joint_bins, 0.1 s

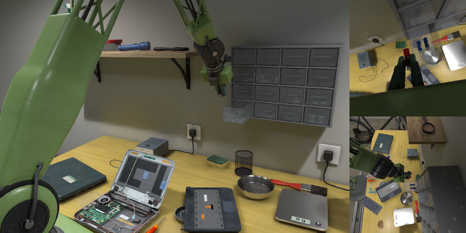R joints 2 29 112 40 7 136, 900 -17 414, 56 5 -83, 6 -100 -2, 13. Torso joints 733. Base. Camera -112 -528 667, 76 58 -29, 59 -81 -4

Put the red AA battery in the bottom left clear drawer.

132 128 128 135 130 116 18 128 128 128 128
